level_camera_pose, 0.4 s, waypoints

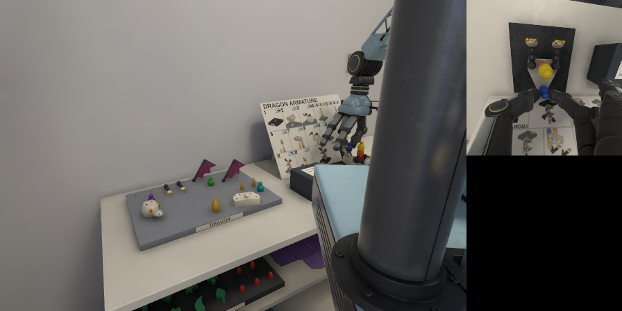R 424 292 912, -9 99 -5, -88 -10 -47, 12, tips 0 -19 175, 30 106 171, 0 16 178, -30 106 171. Camera 409, -1 34 94, 100 4 0
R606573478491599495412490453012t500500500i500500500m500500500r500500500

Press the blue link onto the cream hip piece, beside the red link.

R606575478491600495412490453000t500506498i500503498m500490496r500503498
